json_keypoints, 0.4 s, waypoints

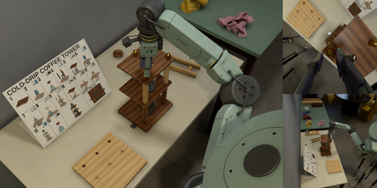R 717 -61 379, 1 4 -100, 94 -35 -1, 33. Base. Camera 60 273 1156, 56 -27 -78, -43 -90 0
{"arm": {"points": [715.8, -65.5, 498.9, 691.9, -51.6, 379.1, 741.7, -70.4, 378.8]}, "base": [0.0, 0.0, 0.000]}

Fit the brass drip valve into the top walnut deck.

{"arm": {"points": [712.1, -78.6, 523.2, 691.8, -56.9, 404.0, 741.6, -75.7, 404.0]}, "base": [-0.1, -0.2, 0.001]}
